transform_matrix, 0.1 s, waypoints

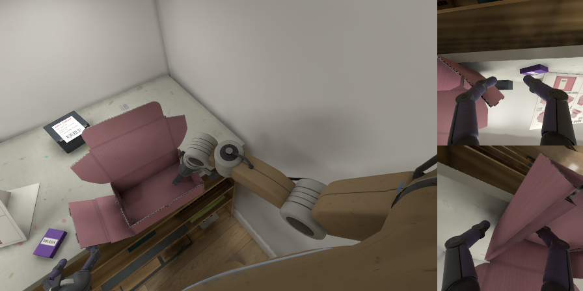R 477 -108 24, 42 14 -90, -52 85 -11, 71, tips 0 -45 146, 0 43 147. L 346 234 52, 81 6 -58, -10 99 -3, 47, tips 0 32 146, 0 -32 147. Base. Head -27 52. Camera 77 -34 655, 55 -28 -79, -46 -89 0
right matrix: -0.747 -0.515 0.420 0.477 -0.506 0.850 0.143 -0.108 -0.431 -0.106 -0.896 0.024; gripper: 0.071; thumb: 0.000 -0.045 0.146; index: 0.000 0.043 0.147
left matrix: -0.576 -0.095 0.812 0.346 -0.083 0.995 0.058 0.234 -0.813 -0.034 -0.581 0.052; gripper: 0.047; thumb: 0.000 0.032 0.146; index: 0.000 -0.032 0.147
base: 0.000 0.000 0.000
head: -0.474 0.905

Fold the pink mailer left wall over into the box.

right matrix: -0.753 -0.504 0.424 0.476 -0.510 0.853 0.108 -0.109 -0.416 -0.135 -0.899 0.013; gripper: 0.079; index: 0.000 0.051 0.149
left matrix: -0.611 -0.064 0.789 0.350 -0.094 0.996 0.008 0.225 -0.786 -0.069 -0.614 0.068; gripper: 0.049; thumb: 0.000 0.032 0.147
